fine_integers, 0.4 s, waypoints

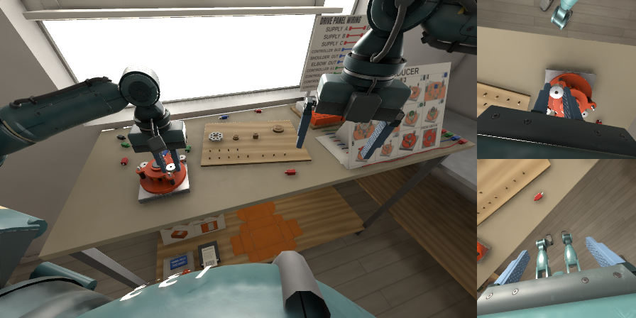R 408 -86 219, 0 0 -100, 0 -100 0, 110. L 371 276 102, -1 0 -100, -41 91 1, 24. Base. Camera 109 22 428, 71 19 -68, 26 -97 0
40775,-8578,21917,-31412,4,2,11000,37068,27596,10223,6645,-30586,-63,2444,0,0,0

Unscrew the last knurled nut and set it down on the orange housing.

40762,-8576,21923,-31411,5,2,11000,37226,26908,10248,-5796,-30793,-163,1864,0,-6,1
